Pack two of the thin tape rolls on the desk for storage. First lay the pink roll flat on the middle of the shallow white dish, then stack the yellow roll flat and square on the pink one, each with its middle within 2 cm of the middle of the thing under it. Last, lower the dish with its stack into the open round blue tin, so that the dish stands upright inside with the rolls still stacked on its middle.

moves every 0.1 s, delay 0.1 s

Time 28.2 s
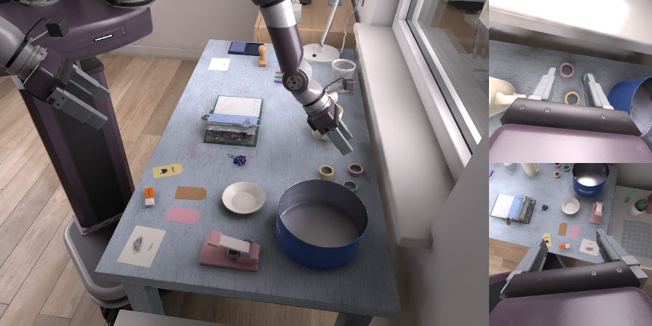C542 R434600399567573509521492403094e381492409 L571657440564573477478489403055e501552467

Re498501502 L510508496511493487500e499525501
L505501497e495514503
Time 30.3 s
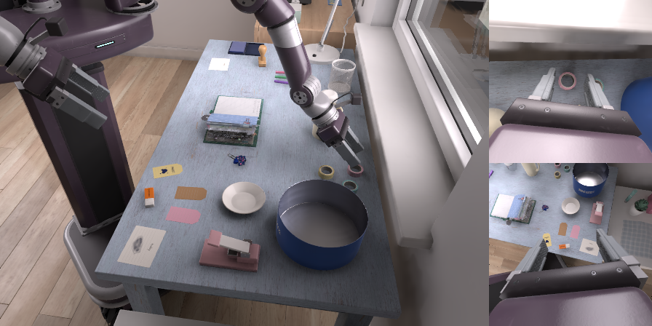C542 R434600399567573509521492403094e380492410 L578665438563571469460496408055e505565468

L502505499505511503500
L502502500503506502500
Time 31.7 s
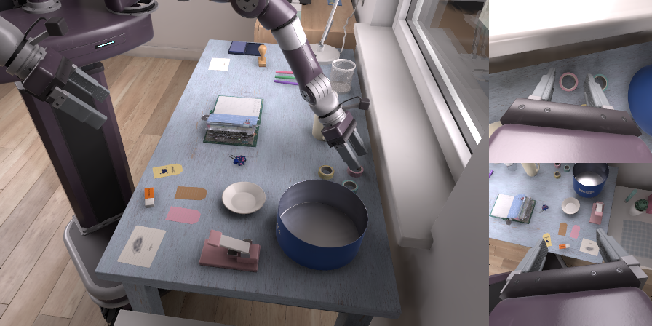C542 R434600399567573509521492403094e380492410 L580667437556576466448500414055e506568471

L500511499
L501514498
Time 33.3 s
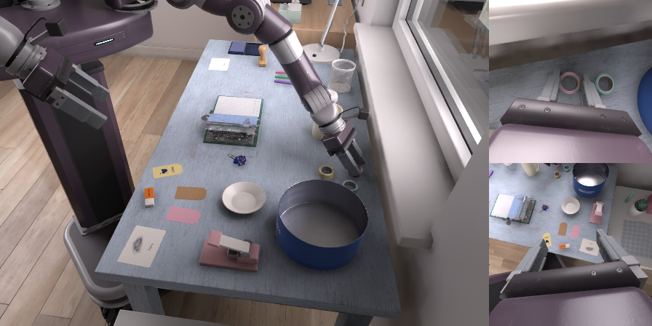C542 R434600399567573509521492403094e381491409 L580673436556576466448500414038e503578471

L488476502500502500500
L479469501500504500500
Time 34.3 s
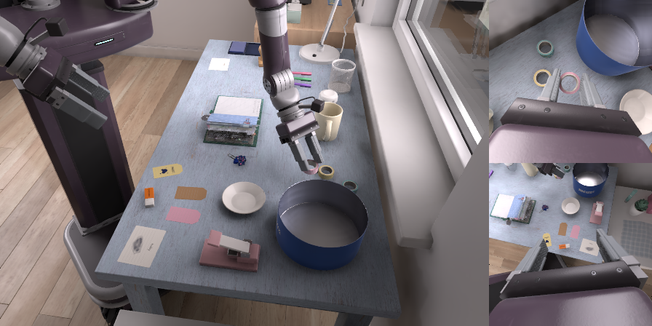C542 R434600399567573509521492403094e381491409 L543661425537576446417501444038e504551465

Re501500499 L465500488500512501500e487500496
Re502500499 L460500487500514500500e482501496
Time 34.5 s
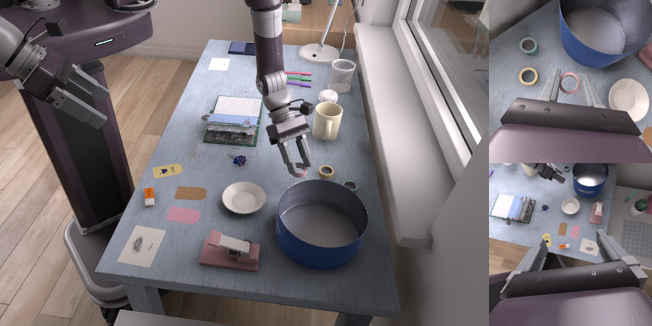C542 R434600399567573509521492403094e382491409 L536661423532575443413500451038e502550464

Re502500499 L452500484500517500500e479501495
Re502500499 L447500482500519501500e477501493
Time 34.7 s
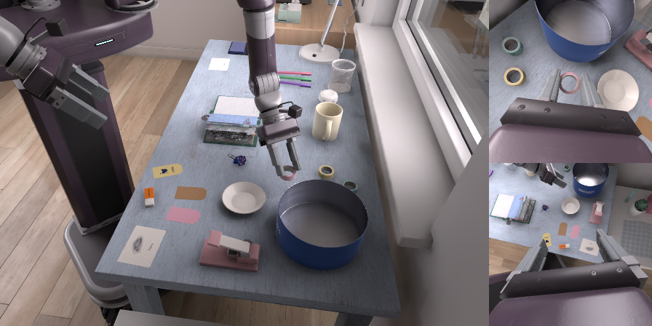C542 R434600399567574509521492403094e382491409 L528662420526575440408501461038e498550463

L447500482500519501500e477501493
Re500501500 L455500485499516501500e481501493
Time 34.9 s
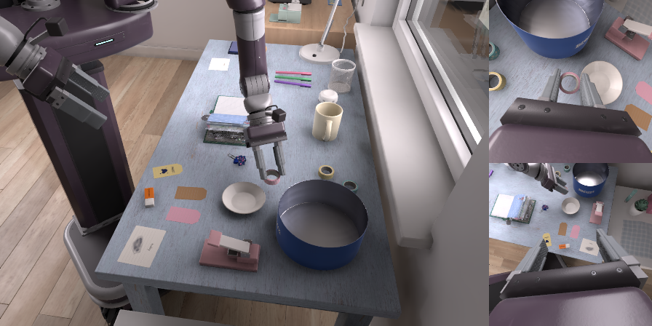C542 R434600399567574509521492403094e382491408 L517662416518576437404501474038e493550461

L466500489499512501500e488501494
Re501500499 L479499493500508500500e492501497
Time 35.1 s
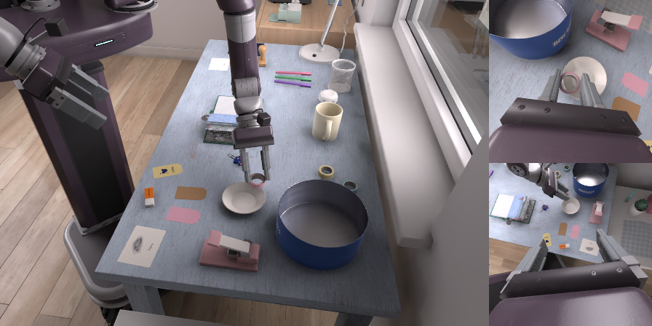C542 R434600399567573509521492403094e382491408 L508662413511575435401501484038e489551460

L488499497500505500500e495501498
L494499499e497501501
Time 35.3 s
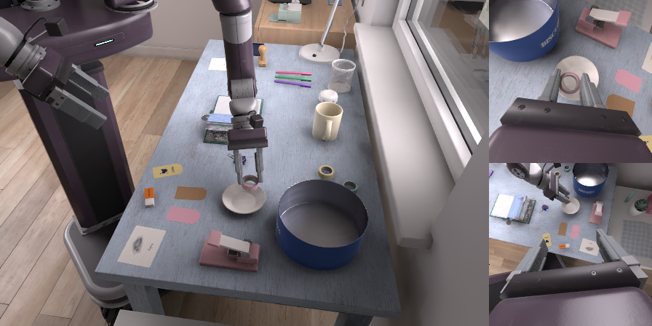C542 R434600399567573509521492403094e382491408 L505662412508576435401501489038e487551459

hold
hold
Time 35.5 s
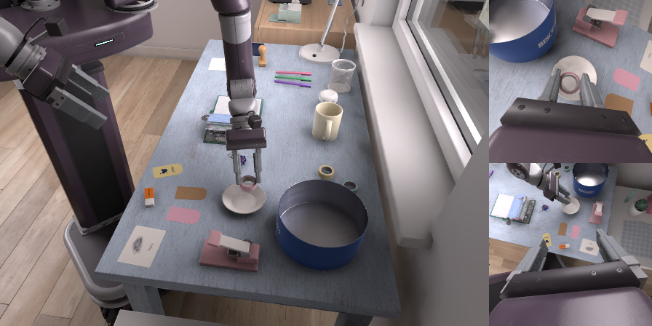C542 R434600399567573509521492403094e382491408 L504662411507575435401500490038e486551459

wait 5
L500499500
hold
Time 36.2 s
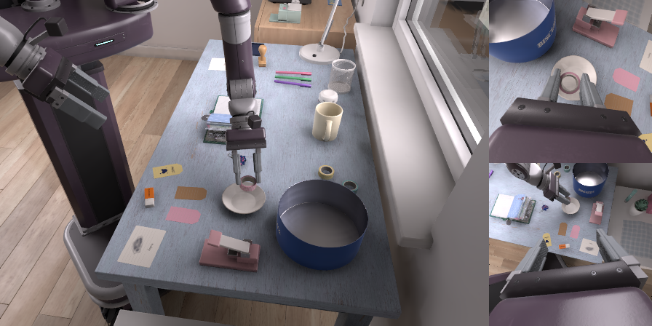C542 R434600399567573509521492403094e382491408 L504662411507575435401500490038e486551459

hold
Re506498493 L496502495
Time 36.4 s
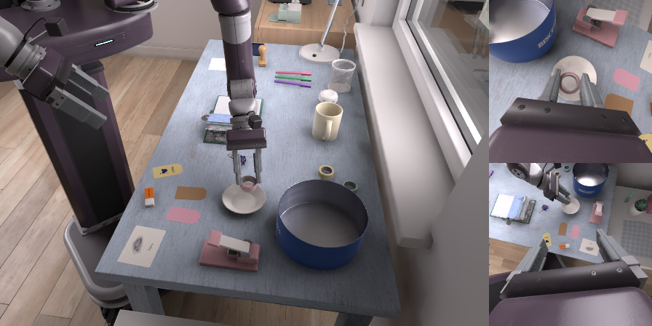C542 R434600399567573509521492403094e382491408 L504662411507575435401500490038e486551459

L493506490
L492513487
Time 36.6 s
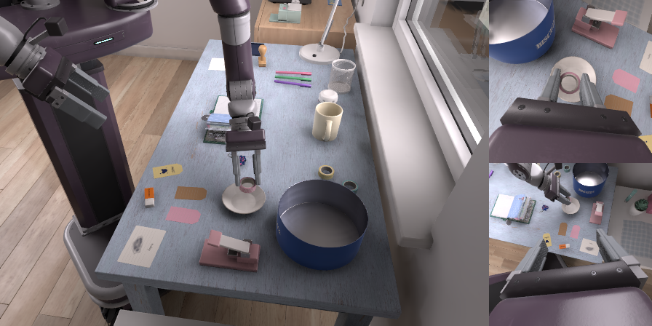C542 R434600399567573509522492403094e383491408 L503663410507575435401500490038e486551458

L492519488
L495517493
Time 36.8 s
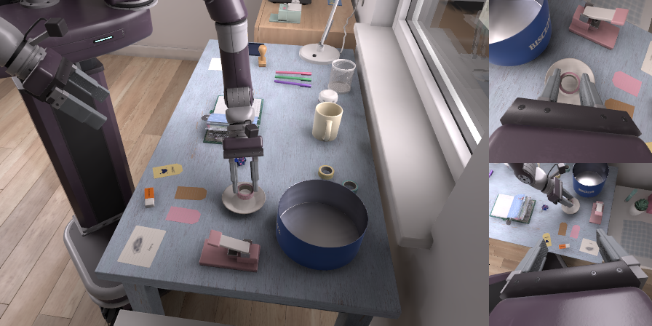C542 R434600399567573509521492403094e383491407 L502666407507576435401500490038e485554456

L497513499500500500512
L499507501
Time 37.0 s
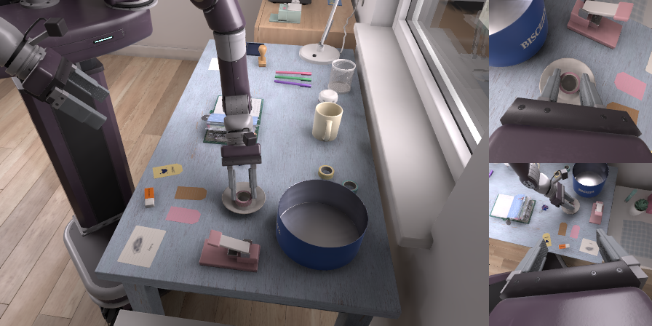C542 R434600399567573509521492403094e383491407 L501670406507576435401500490040e484558454

hold
hold
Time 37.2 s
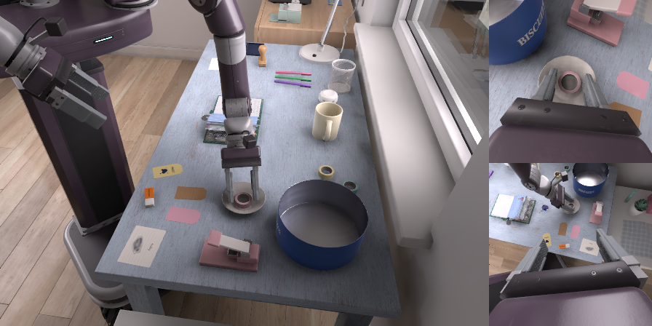C542 R434600399567573509521492403094e383491407 L501672406507576435401500490050e484560454

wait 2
L499492502
L500485505
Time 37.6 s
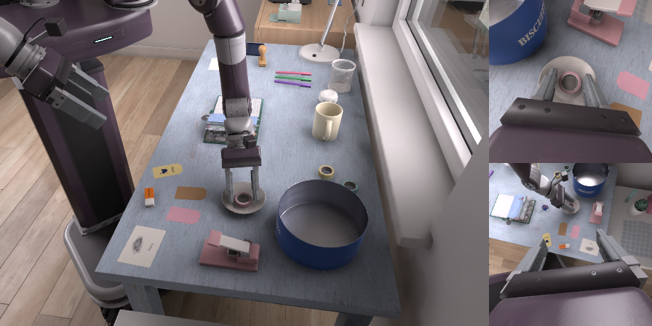C542 R434600399567573509521492403094e383491407 L501671406507576435401500490050e484560454

L507476510499497500500
L517471516498493499500
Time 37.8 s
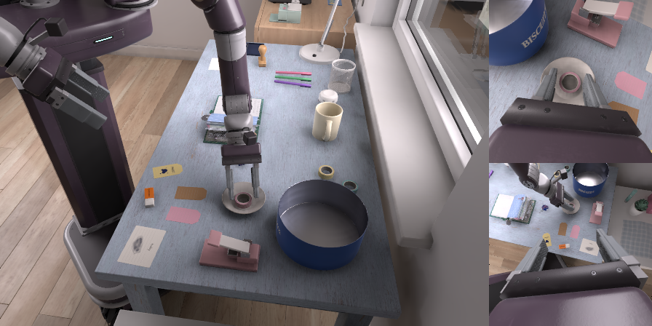C542 R434600399567573509521492403094e383491407 L501669407507576435401500490050e484557455

L533480522498488499500
L546493525497483499503
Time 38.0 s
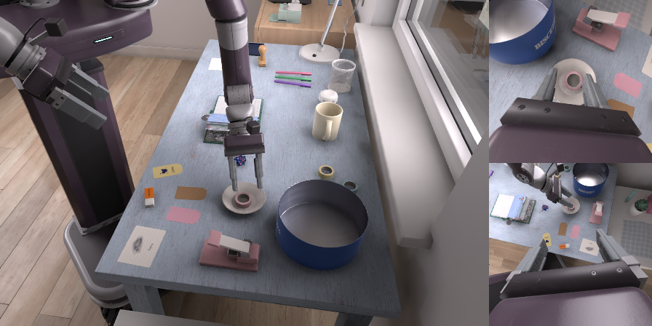C542 R434600399567573509522492403094e383491407 L505662410511575434401501485050e485552458

L552501526496481498500
L553502527497481498500
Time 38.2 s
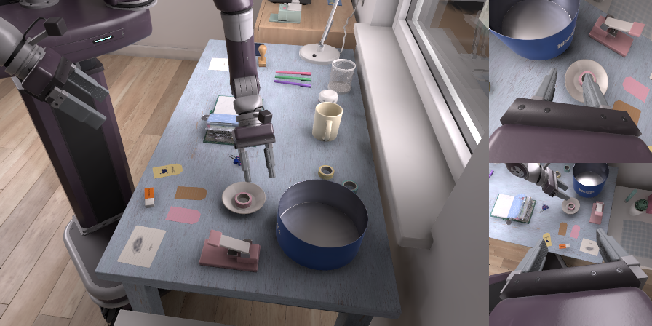C542 R434600399567573509521492403094e383491407 L514661415519573434404501473052e488552462

L553502528497480498500
L553501528497480498500
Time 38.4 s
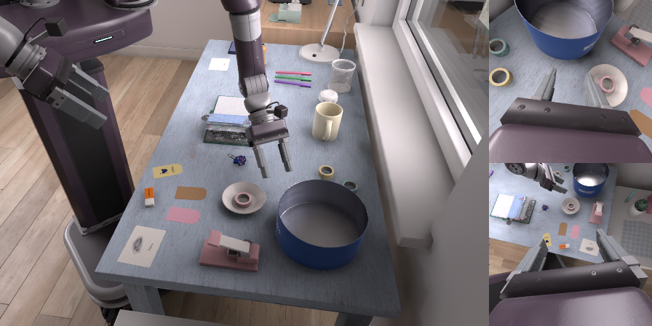C542 R434600399567573509521492403094e383491407 L525662420528571436408501461053e491554467

L552501528497480498500
L549501527497481498500
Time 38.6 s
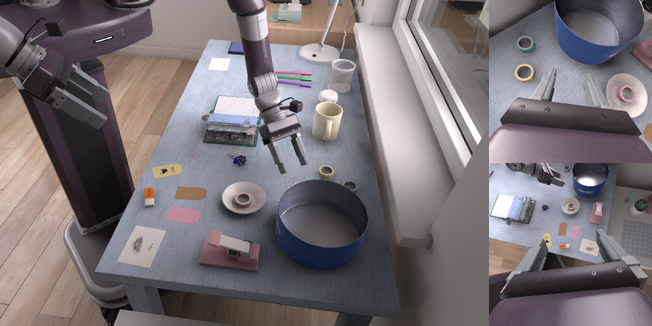C542 R434600399567573509521492403094e383491407 L537662426538569439415501448053e493557471

L541501523497483498500
L530500517498487498500
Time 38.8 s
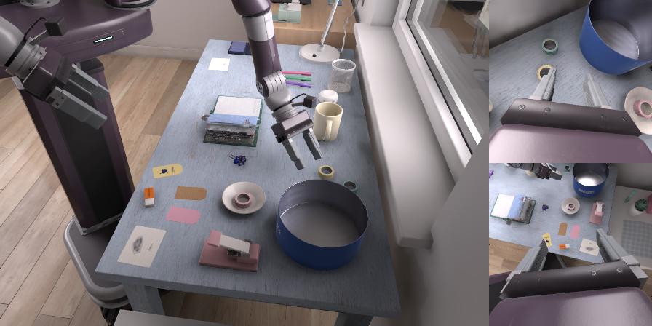C542 R434600399567573509521492403094e383491407 L548663432547568443423500437053e495560474

L517499510499492498500
L508498505
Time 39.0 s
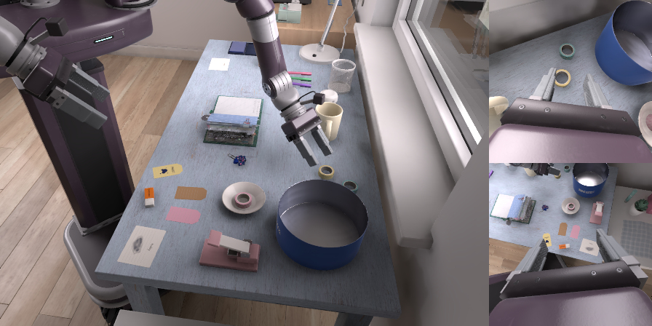C542 R434600399567573509521492403094e383491407 L554663436553566446429499430053e496562475

L503499502
L501499501500499500500
